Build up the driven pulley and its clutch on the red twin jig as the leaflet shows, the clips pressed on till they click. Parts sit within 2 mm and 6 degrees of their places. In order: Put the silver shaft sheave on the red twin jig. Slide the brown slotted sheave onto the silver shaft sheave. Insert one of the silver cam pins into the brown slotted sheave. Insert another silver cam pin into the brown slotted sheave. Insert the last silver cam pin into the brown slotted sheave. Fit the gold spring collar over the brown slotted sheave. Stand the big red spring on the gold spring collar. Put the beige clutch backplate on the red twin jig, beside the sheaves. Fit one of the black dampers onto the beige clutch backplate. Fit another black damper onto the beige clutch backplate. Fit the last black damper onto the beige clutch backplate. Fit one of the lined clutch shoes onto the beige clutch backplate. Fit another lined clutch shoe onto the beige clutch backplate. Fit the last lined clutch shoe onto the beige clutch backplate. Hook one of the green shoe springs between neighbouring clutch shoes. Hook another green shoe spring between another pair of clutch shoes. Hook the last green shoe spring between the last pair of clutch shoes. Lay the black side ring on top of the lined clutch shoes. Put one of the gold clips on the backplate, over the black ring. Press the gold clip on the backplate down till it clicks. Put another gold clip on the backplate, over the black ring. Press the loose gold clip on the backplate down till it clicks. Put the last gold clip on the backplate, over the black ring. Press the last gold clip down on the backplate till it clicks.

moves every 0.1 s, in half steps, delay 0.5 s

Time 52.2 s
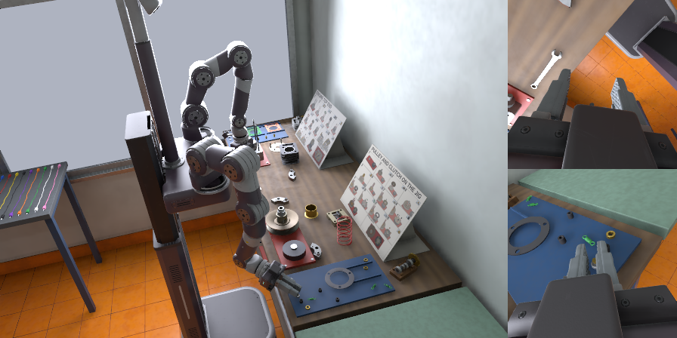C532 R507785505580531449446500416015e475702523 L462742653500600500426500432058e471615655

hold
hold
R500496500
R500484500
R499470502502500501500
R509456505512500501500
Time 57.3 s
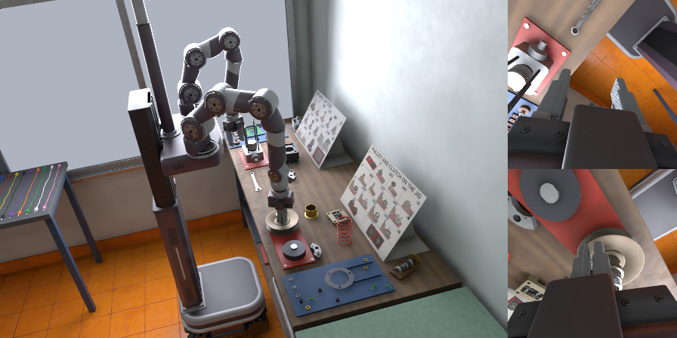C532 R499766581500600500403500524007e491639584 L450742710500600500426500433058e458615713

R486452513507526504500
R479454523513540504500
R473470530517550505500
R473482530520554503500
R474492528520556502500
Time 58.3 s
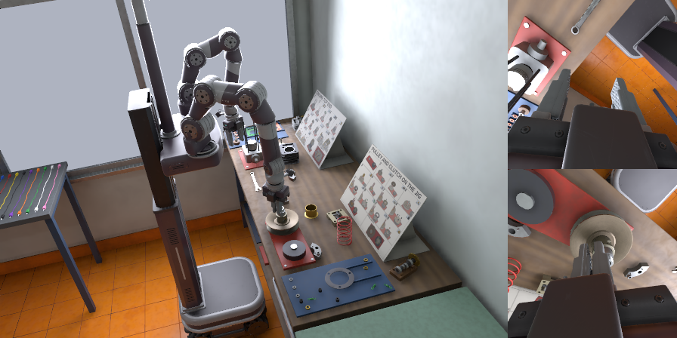C532 R493756588499599515422490562007e479632585 L449742711500600500426500433058e458615713

R478540525515550490500e463550500 Le502500501
R486560515510532494500e496564486 Le504500501
R494574507505514497500
R499562502e519560485 Le502500501
R498538499
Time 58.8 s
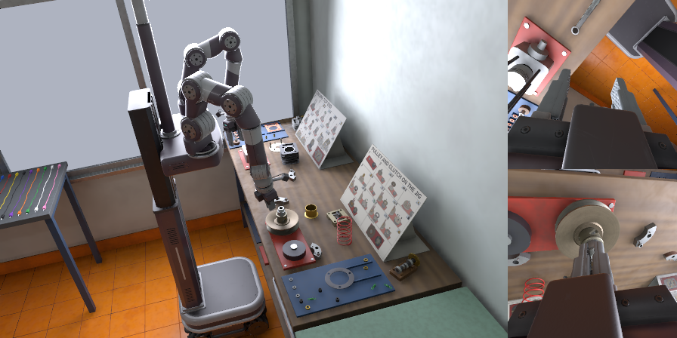C532 R487758595515595529461479590007e465637586 L449742711500600500426500433058e458615713

R496518499
R496504501498500499500e507504498
Re506496502 Le496500499
hold
hold
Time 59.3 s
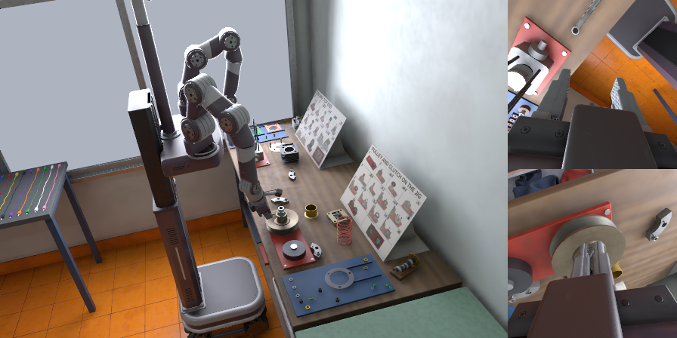C532 R485774598525592532479473594007e466653582 L450742711500600500426500433058e459615713

R499504502
R501508502
R503506503e513508497
R504502501
R506500502
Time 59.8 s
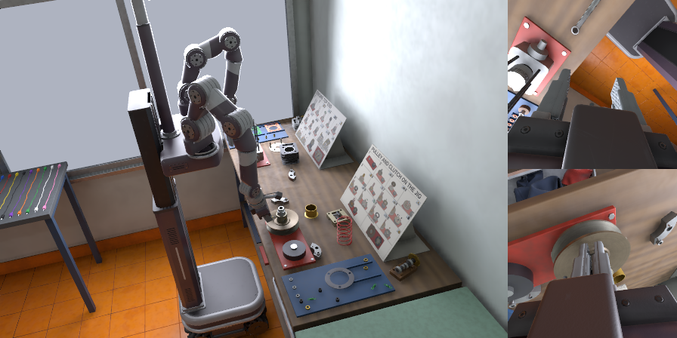C532 R485775598525592531479474594007e467653582 L449742711500600500426500433058e459615713

R508498502
R508498502
R508498502499500502500
R508496502498498508500
R506496502496494515500
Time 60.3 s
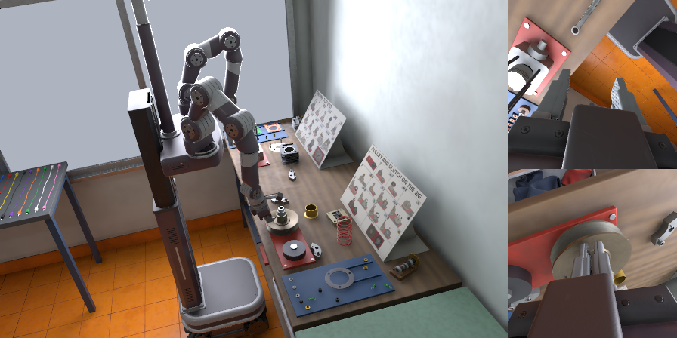C532 R486777598525592531479474594007e469655582 L450742711500600500426500433058e459615713

R504496501495492524500
R502496501494492528500
R502496501495494526500
R502498501495494519500
R500500500497496510500
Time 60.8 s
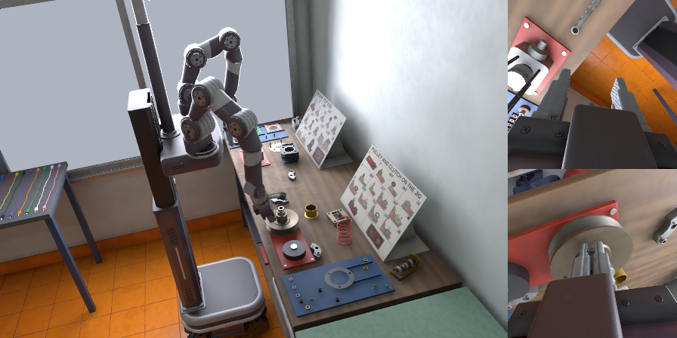C532 R489776599520593530479474594007e474653583 L449742711500600500426500433058e459615713

hold
hold
hold
hold
R498500499500500500508
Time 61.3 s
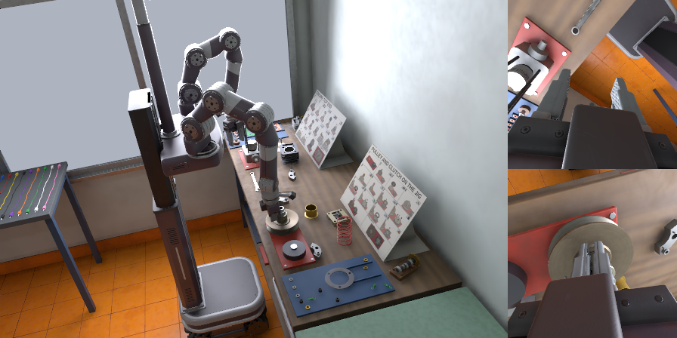C532 R490776599499596526479474594007e488651584 L450742711500600500426500433058e459615713

hold
hold
R494498500
R487496501
R487496509500502492500
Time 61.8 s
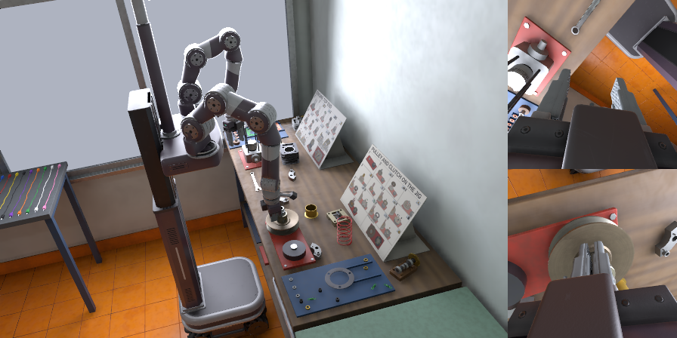C532 R490776599498596526479474594015e489651584 L449742711500600500426500433058e459615713

R491496516502506484500
R500496515503506482500
R509496507502504484500
hold
R500498500502502494500
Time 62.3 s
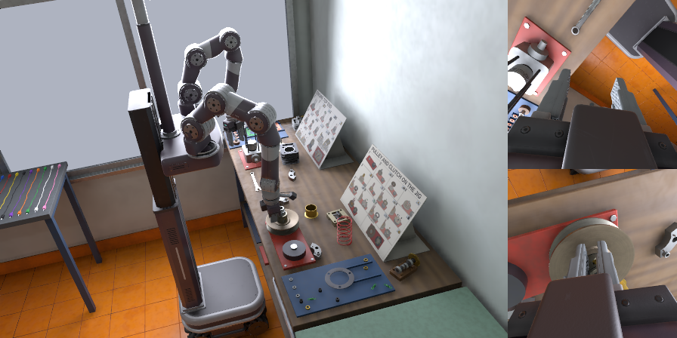C532 R488776599499596527479474594015e486651585 L450742711500600500426500433058e459615713

R489494501506504485500
R479488500506506477500e447502483
R482490499503506480500
hold
hold
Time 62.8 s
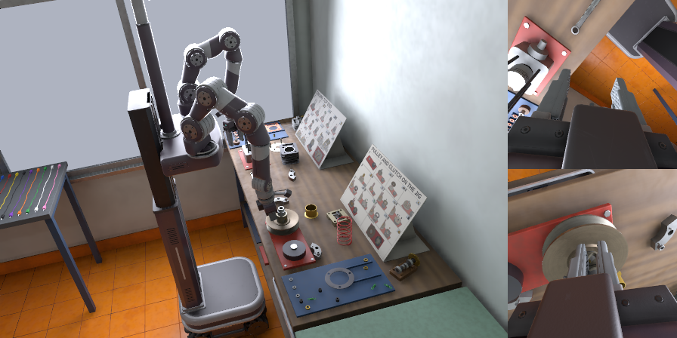C532 R489776601513595528479475594015e478652586 L449742711500600500426500433058e459615713

hold
hold
hold
R498472499e507472496 Le498500499
R498442499
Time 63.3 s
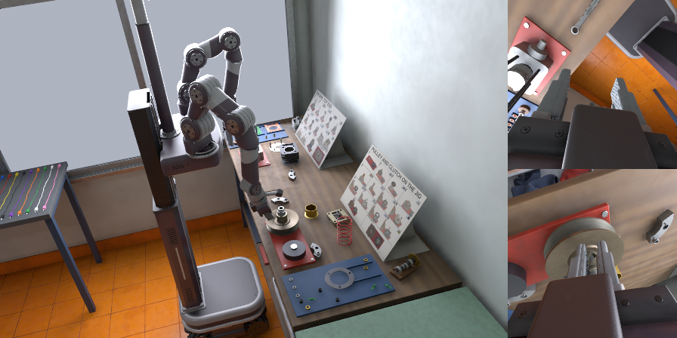C532 R486774601525592531479474594015e470652584 L449742711500600500426500433058e459615713

R499418502500498500500
R505410505499496502500
R525428515495482505500
R549458526489464509540
R567500533485454510540
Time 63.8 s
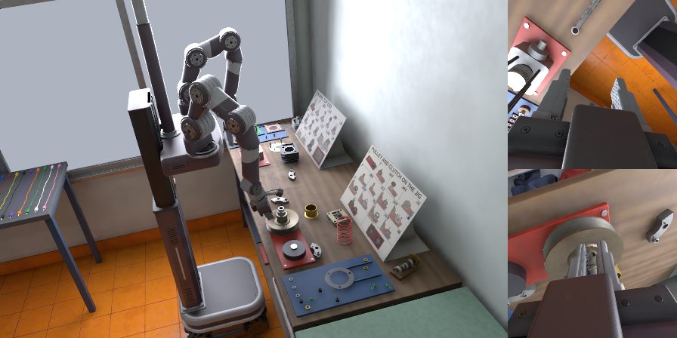C532 R487770600525592531479474594015e470646584 L449742711500600500426500433058e459615713

R575534536483450510540
R577548536481448507512
R575548536482448505500
R570544532482452503500
R563538528484458500500
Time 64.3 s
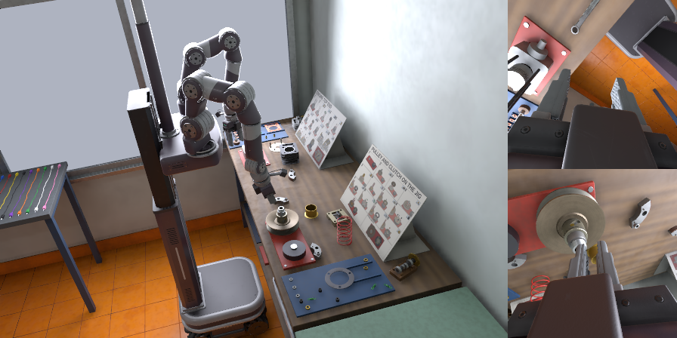C532 R494753605516595528463479591039e479631593 L449742711500600500426500433058e459615713

R561536525484460498500
R563536526485460496500
R561534525485460496500
R551526518487468494500
R534518512491478495500
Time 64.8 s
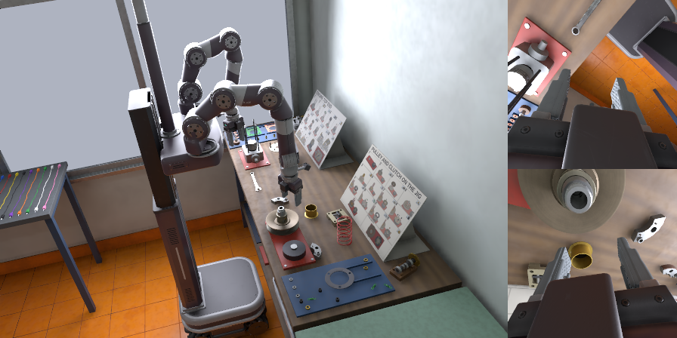C532 R514766614499599515427489568065e503642608 L450742711500600500426500433058e459615713

R517508505
R504500501499498498500
R498498499
hold
R500502500
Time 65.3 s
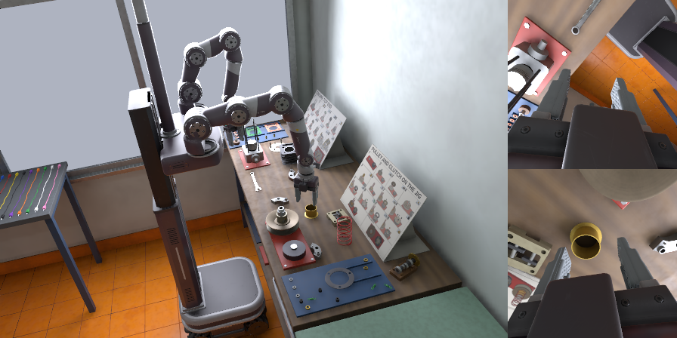C532 R529775621499600500408499539065e506653618 L449742711500600500426500433058e459615713

R503520503
R507538506501500498500
R505548505
R501550502
R498540501
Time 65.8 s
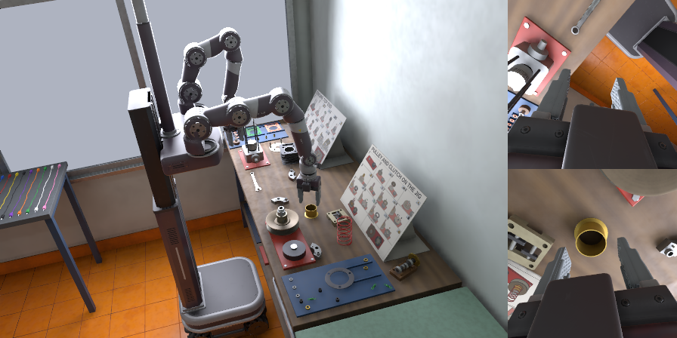C532 R530776621500600500408500538065e506653618 L449742711500600500426500433058e459615713

R498524499501500498460
R498510499501500498460
R498502499500500500460
R498500501500500500490
R498494501500500500490
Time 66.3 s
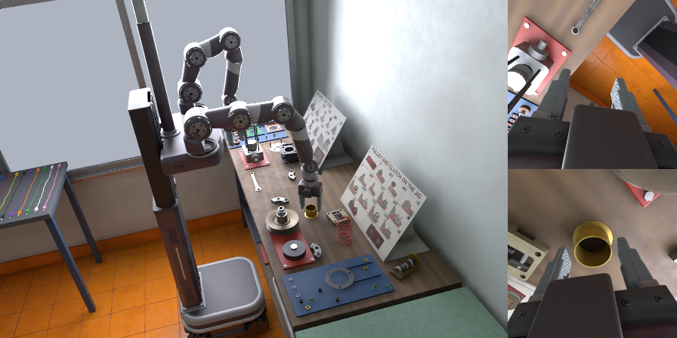C532 R531787622500600500408500538065e507666619 L450742711500600500426500433058e459615713

R498470499500500500490
R498438499
R493410496500496500500
R484398491500492500500
R463406477499484502500
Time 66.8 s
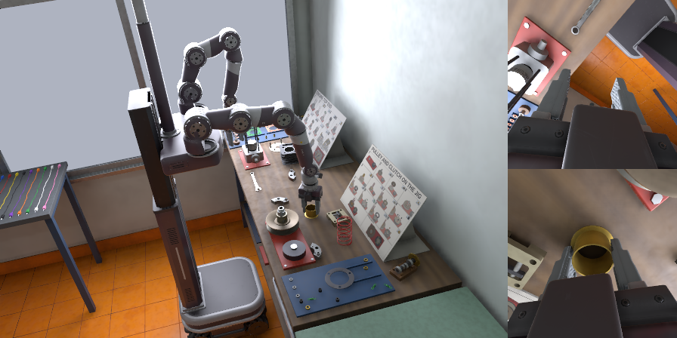C532 R531789622500600500408500538049e507667619 L449742711500600500426500433058e459615713

R440420462499474502500
R420440451499464502500
R412452444499460502500
R408460443499460502500
R411468446501460502500
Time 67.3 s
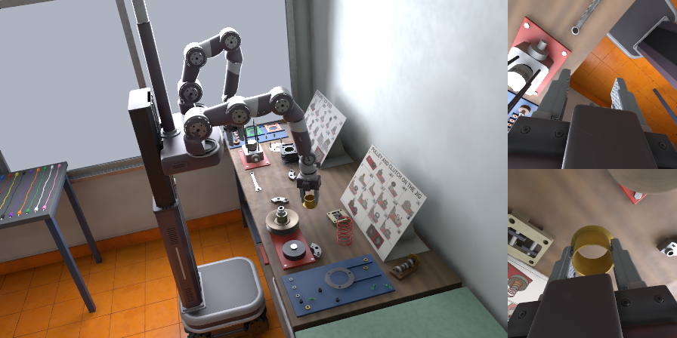C532 R528768620501600500405501532049e505644617 L449742711500600500426500433058e459615713

R428504455499468502500
R447542466499476502500
R472552482
R489542495
R496522501498498499500
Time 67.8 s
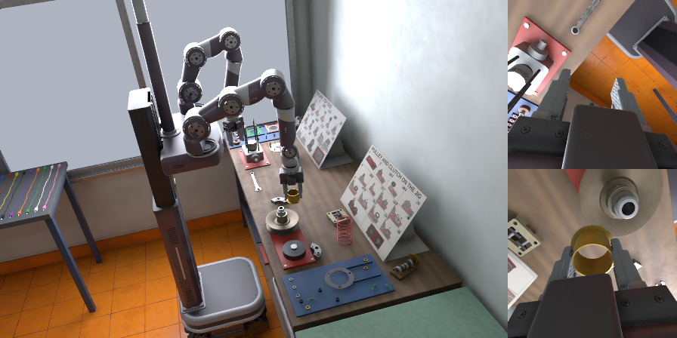C532 R508756607502600500400502501049e499629605 L449742711500600500426500433058e459615713

hold
hold
hold
hold
R500500500
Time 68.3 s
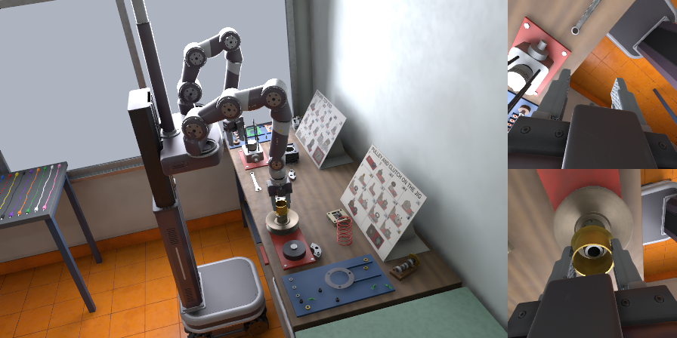C532 R499766600500600501401500486049e502639600 L450742711500600500426500433058e459615713

R499506502
R498514501
R496516501
R498514499
R498508499
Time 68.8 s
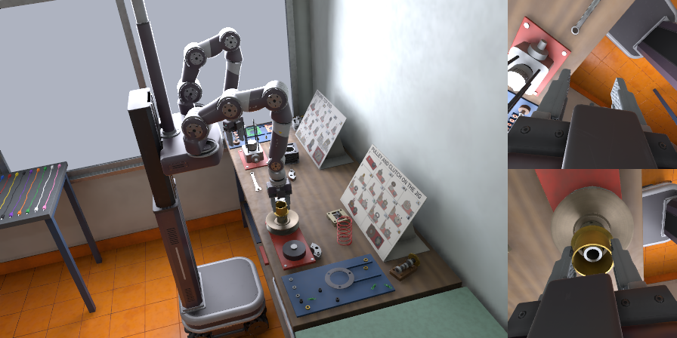C532 R498766601500600500401500486049e502639600 L449742711500600500426500433058e459615713

hold
hold
R498518501
R498538501
R498534499
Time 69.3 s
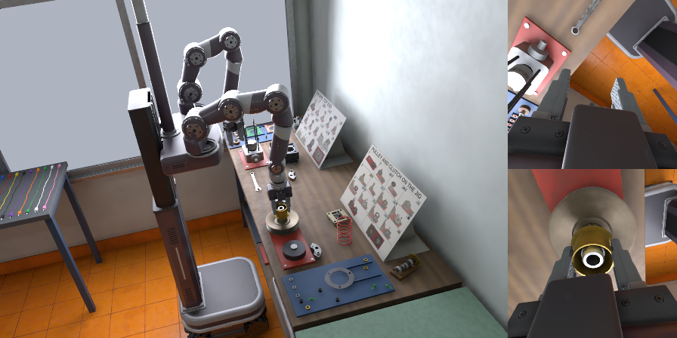C532 R498770601500600500401500486049e503643600 L449742711500600500426500433058e459615713

R500520500
R500508500
hold
hold
hold
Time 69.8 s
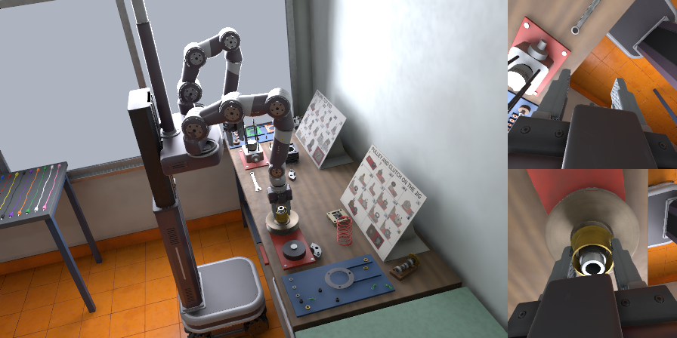C532 R498776601500600500401500486049e505650600 L449742711500600500426500433058e459615713

R498500499500500500513
hold
hold
hold
hold
hold
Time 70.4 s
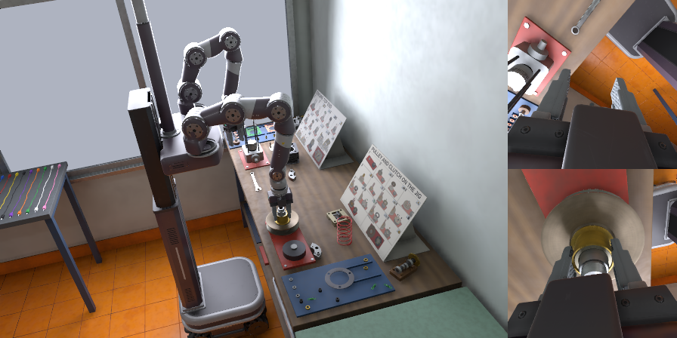C532 R498777601500600500401500486049e505651600 L449742711500600500426500433058e459615713

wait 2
R498482501
R498454501
R501426498500498500500
R507404496500494500500
R509418496500494500500
R505460497
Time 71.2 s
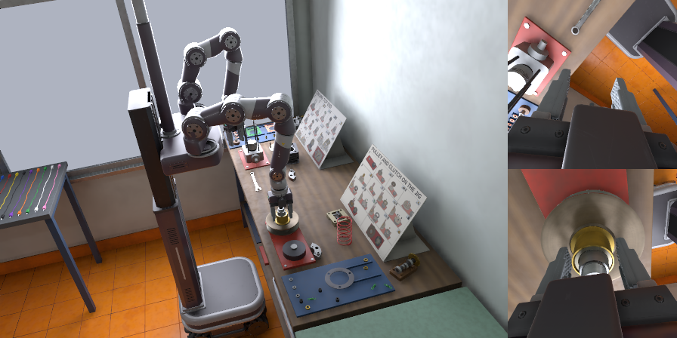C532 R499776601500600500401500486062e505650600 L449742711500600500426500433058e459615713

hold
hold
hold
R501496498500498500516
R524492488500484500500
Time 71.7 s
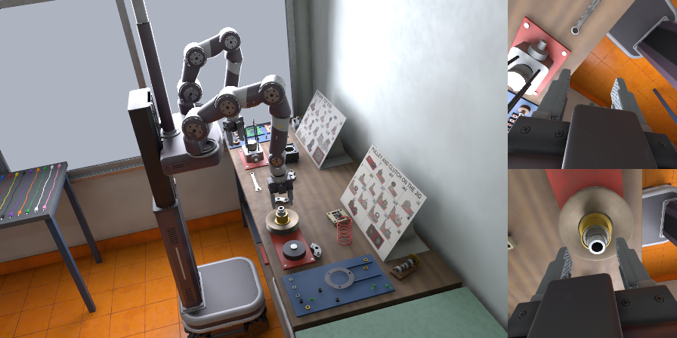C532 R500758600501600500402501483062e499631600 L449742711500600500426500433058e459615713

R551488475498470499500
R567490467496464499500
R580498460496456499500
R594504454494448498500
R598506453495446496500
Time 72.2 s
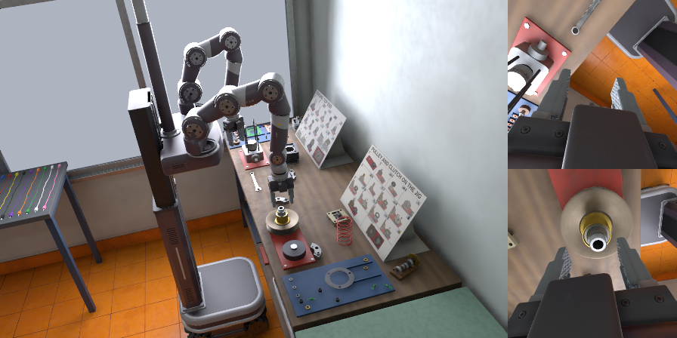C532 R501758599500600500402500481078e499631599 L449742711500600500426500433058e459615713

R598506453497446495500
R601506451497446495500
R599506451497446495500
R596506454497446495500
R589506458497452495500
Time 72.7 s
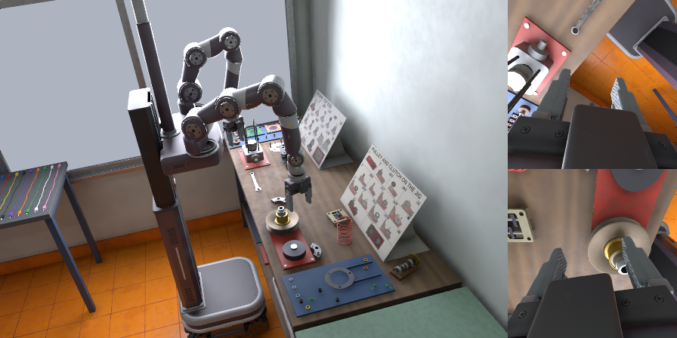C532 R523757589501600498418500443078e501635594 L449742711500600500426500433058e459615713

R567504469497464495500
R543502481497476495500
R519498493
R502498499499498498500
R498498501
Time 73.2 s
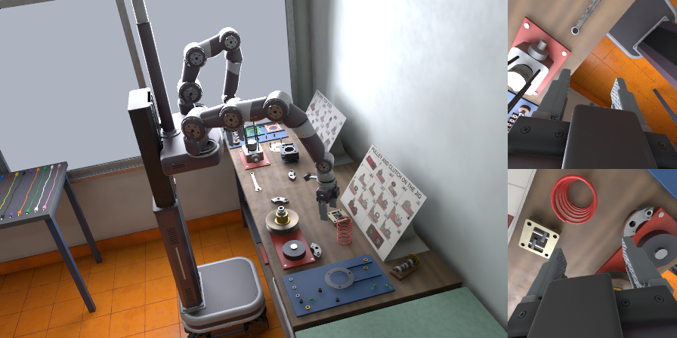C532 R552760576505600498460500409078e504650589 L449742711500600500426500433058e459615713

hold
R499504502
R505524504
R509544507
R507554506
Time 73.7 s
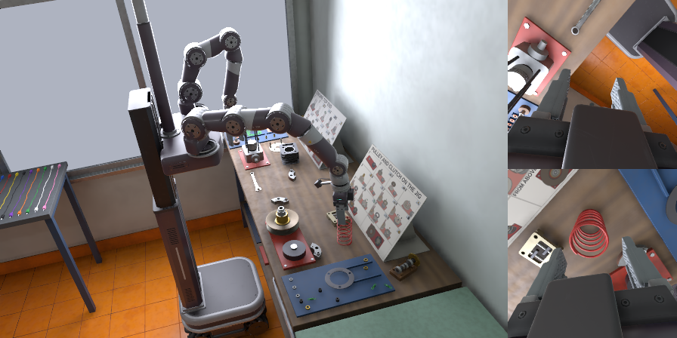C532 R558760573507600498470500405078e504655588 L449742711500600500426500433058e459615713

R501558502
R498560499
R498556499
R498542501
R498526501
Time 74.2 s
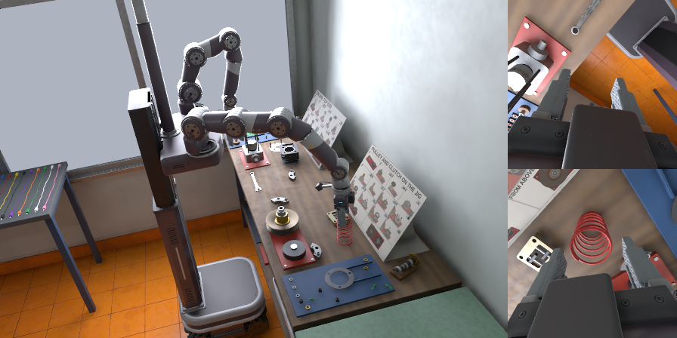C532 R559767574507600498470500405078e505665589 L449742711500600500426500433058e459615713

R498512501
R498502501
hold
R498496501500500500460
R498496501500500500460
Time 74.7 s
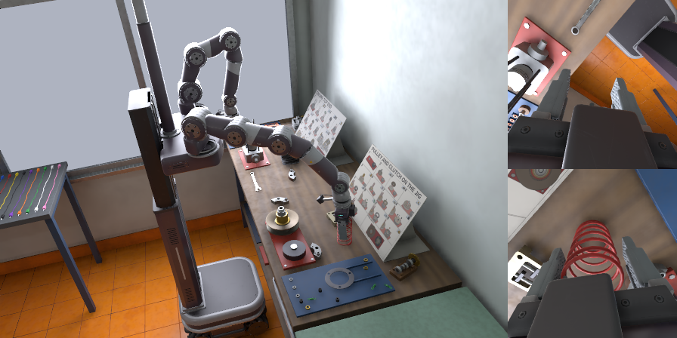C532 R559781574507600498470500405078e503681589 L449742711500600500426500433058e459615713

R498498501500500500460
R500498500500500500490
R498490501500500500490
R496466501501500498490
R491440504
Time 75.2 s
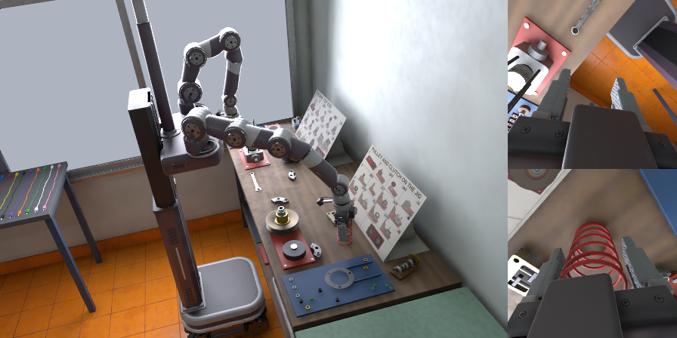C532 R559782574507600498470500405061e503681589 L449742711500600500426500433058e459615713

R471420515500498500500
R447416527
R424430535499496502500
R410450541
R405458544501496502500
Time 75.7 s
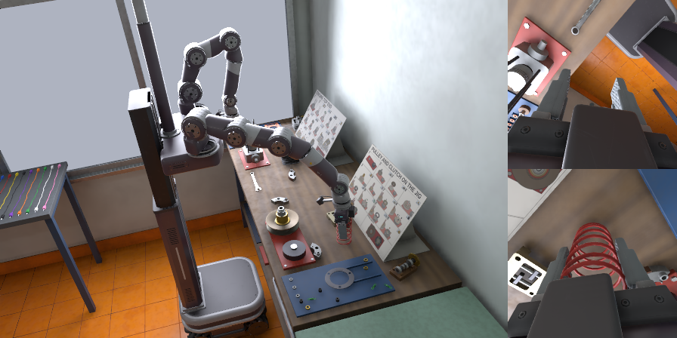C532 R559776574509600498470501405060e504672589 L450742711500600500426500433058e459615713

R405460544501496502500
R405462542501496504500
R405462542501496502500
R414464540501496502500
R421468536499496502500
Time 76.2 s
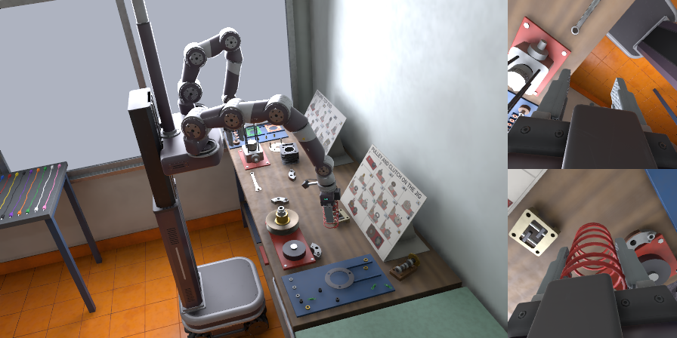C532 R542761582509600497472500404060e502642592 L449742711500600500426500433058e459615713

R424470535499496502500
R419470536499496502500
R421484536
R436520530499498502500
R455550521
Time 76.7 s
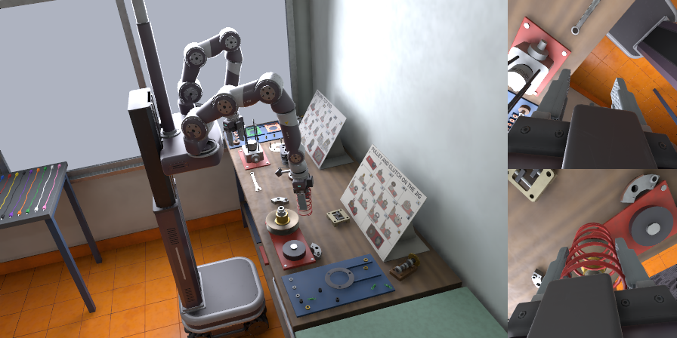C532 R517751593509600498476500403060e496626597 L449742711500600500426500433058e459615713

R475550509502498501500
R491534502
R496514499
Re347518521
Re345514521
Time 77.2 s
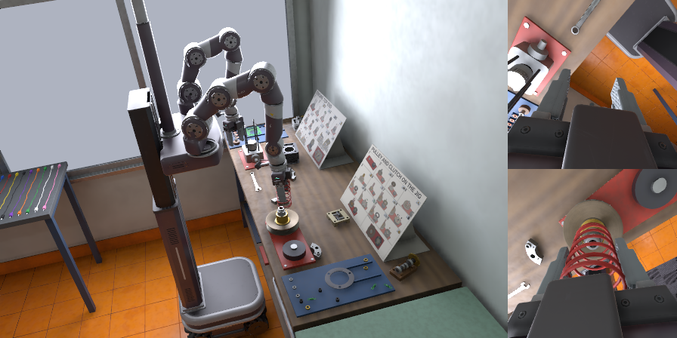C532 R499753601508600498478500402060e495626602 L449742711500600500426500433058e459615713

R498498501e346514523
Re346514523
Re347514521
Le502500501
Re362510519
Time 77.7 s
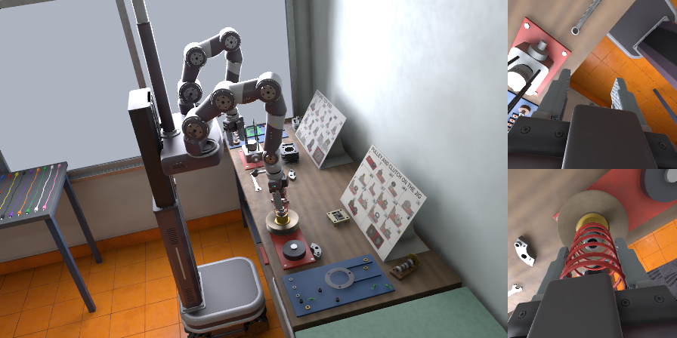C532 R498758601508600499479500402060e497631601 L449742711500600500426500433058e459615713

Re413512513
Re465512507
Re484504504
Re484504504
hold
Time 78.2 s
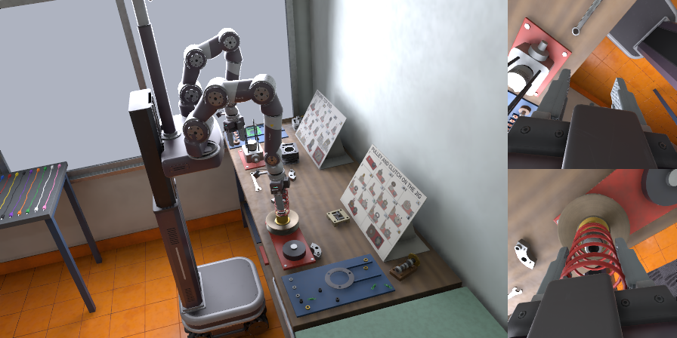C532 R500757601508600499479501402060e481632603 L450742711500600500426500433058e459615713

R496498499498500499500
hold
R500498500
R504498499
R502502499
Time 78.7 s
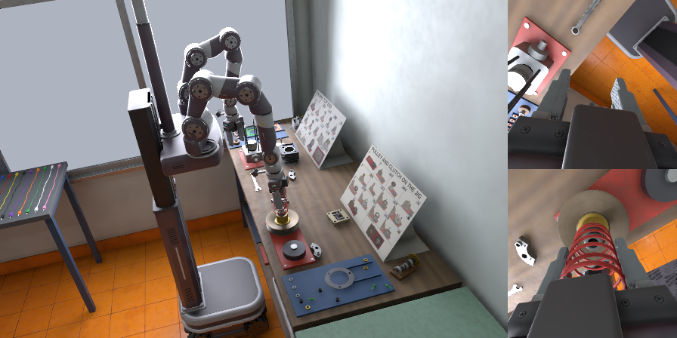C532 R499758601508600499479501402060e479632603 L450742711500600500426500433058e459615713

R500508500
R498512501e532510498 Le498500499
R498514501e523512500
R498514501e511514499
R496512501
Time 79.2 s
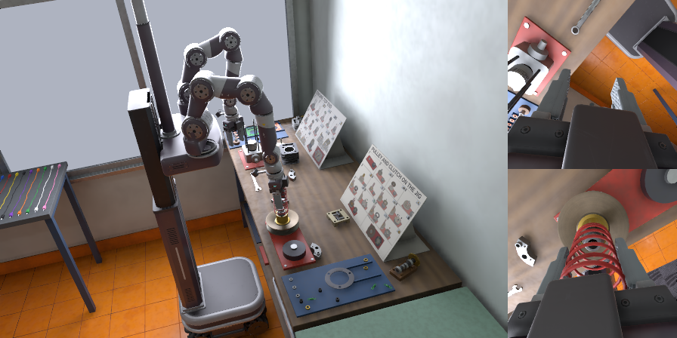C532 R499758601508600499479501402060e481632603 L449742711500600500426500433058e459615713

R498506499
hold
hold
R498518501
R498536501
